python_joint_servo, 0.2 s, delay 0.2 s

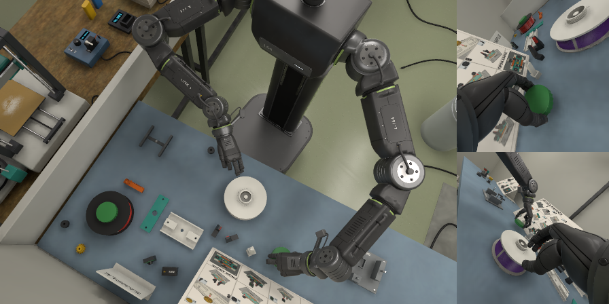R joints 80 32 -101 116 16 -32 68, 472 79 99, 25 38 -89, 50 74 45, 26, tips 13 20 104, 20 59 105, 6 59 105, -8 34 56, -18 33 50. L joints 69 55 -76 62 111 -57 -56, 605 362 41, 0 0 -100, -63 77 0, 57, tips 13 -8 105, 20 -79 107, 5 -76 105, -8 -34 48, -18 -34 44. Torso joints 771. Base. Camera 691 207 1027, -25 -18 -95, -61 79 1
right.servo_j([1.391, 0.561, -1.767, 2.024, 0.285, -0.558, 1.185])
right.gripper.move(0.026)
right.move_thumb(0.013, 0.020, 0.104)
right.move_index(0.020, 0.059, 0.105)
right.move_middle(0.006, 0.059, 0.105)
right.move_ring(-0.008, 0.034, 0.056)
right.move_little(-0.018, 0.033, 0.050)
left.servo_j([1.209, 0.955, -1.326, 1.074, 1.937, -0.994, -0.975])
left.gripper.move(0.057)
left.move_thumb(0.013, -0.008, 0.105)
left.move_index(0.020, -0.079, 0.107)
left.move_middle(0.005, -0.076, 0.105)
left.move_ring(-0.008, -0.034, 0.048)
left.move_little(-0.018, -0.034, 0.044)
torso.move(0.771)
base.move(0.000, 0.000, 0.000)

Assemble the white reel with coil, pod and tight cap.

right.servo_j([1.361, 0.558, -1.764, 2.010, 0.260, -0.552, 1.184])
right.move_ring(-0.009, 0.034, 0.056)
right.move_little(-0.018, 0.033, 0.051)
left.servo_j([1.313, 1.066, -1.389, 1.430, 1.746, -0.923, -0.504])
left.gripper.move(0.042)
left.move_thumb(0.013, -0.030, 0.102)
left.move_index(0.019, -0.073, 0.108)
left.move_middle(0.005, -0.059, 0.103)
left.move_ring(-0.009, -0.035, 0.047)
left.move_little(-0.018, -0.035, 0.042)
